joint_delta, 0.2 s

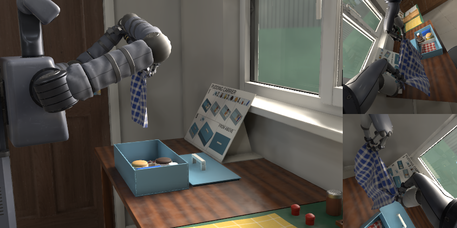R joints 109 6 -77 87 75 -88 62, 516 108 355, 0 0 -100, 94 34 1, 0, tips 14 37 125, 23 49 125, 7 48 126, -10 43 56, -22 42 51. L joints 86 48 -43 73 104 -106 -42, 549 300 354, 0 0 -100, -25 97 0, 0, tips 10 -38 122, 23 -44 123, 8 -52 128, -10 -43 56, -22 -42 51. Torso joints 613. Base. Camera -189 -1437 508, 45 87 -19, 89 -46 -3

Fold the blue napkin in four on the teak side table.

R498503500502501500496501t504531486i496485493m497485491r500500500l500500500 L500501499498495501500500t507482492i495511495m496519489r499501499l500500500 B500500500
